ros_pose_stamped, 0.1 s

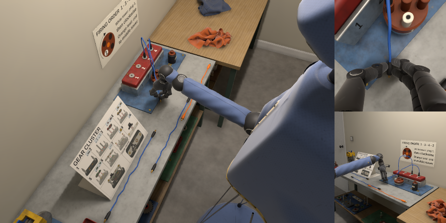R 831 -135 831, 26 -5 -96, -50 -86 -9, 7, tips 0 -17 176, 15 11 177, -15 14 178. Base. Camera 2 592 2148, 43 -41 -80, -69 -72 -1
pose: {position: {x: 0.8308, y: -0.1349, z: 0.8311}, orientation: {x: -0.955, y: 0.265, z: -0.133, w: 0.013}}
gripper: {position: 0.0074}
thumb: {thumb_x: 0.0000, thumb_y: -0.0172, thumb_z: 0.1756}
index: {index_x: 0.0152, index_y: 0.0114, index_z: 0.1773}
middle: {middle_x: -0.0152, middle_y: 0.0140, middle_z: 0.1779}
base: {forward: 0.0000, left: 0.0000, turn_left: 0.000}

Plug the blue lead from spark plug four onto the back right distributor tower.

pose: {position: {x: 0.8371, y: -0.1531, z: 0.8522}, orientation: {x: -0.960, y: 0.190, z: -0.202, w: 0.028}}
gripper: {position: 0.0000}
thumb: {thumb_x: 0.0000, thumb_y: 0.0000, thumb_z: 0.1685}
index: {index_x: 0.0152, index_y: -0.0007, index_z: 0.1722}
middle: {middle_x: -0.0152, middle_y: -0.0001, middle_z: 0.1726}
base: {forward: -0.0001, left: 0.0001, turn_left: 0.000}
